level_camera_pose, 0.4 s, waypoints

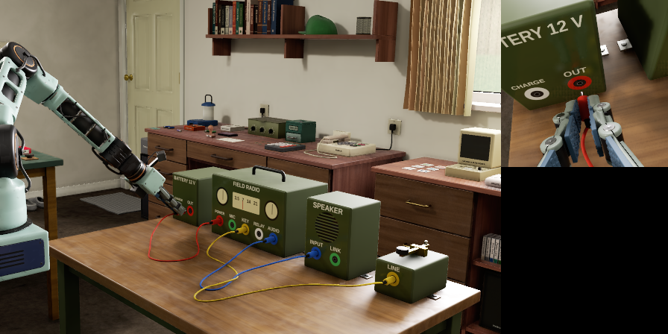R -212 479 1794, 54 68 50, 68 -1 -73, 12. Base. Camera 541, 0 19 98, 100 -2 0
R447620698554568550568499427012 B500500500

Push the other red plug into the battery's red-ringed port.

R449620700555568549567499425000
